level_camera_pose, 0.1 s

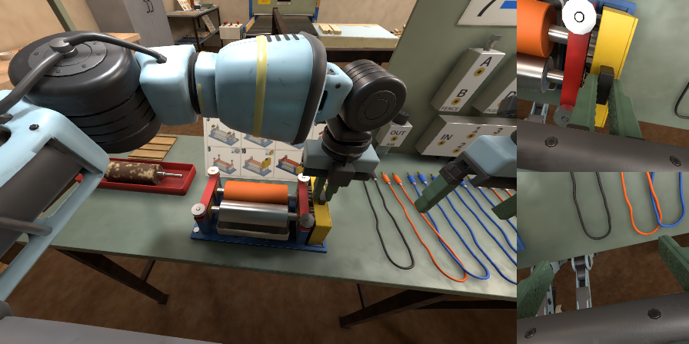R 329 253 167, 1 100 1, 99 -1 -11, 110. L 134 312 239, -1 100 0, 99 1 -11, 13. Base. Head 6 46. Camera 429, 0 72 70, 100 0 0
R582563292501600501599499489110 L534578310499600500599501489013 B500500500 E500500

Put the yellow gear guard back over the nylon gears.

L534578310500600501599500489032
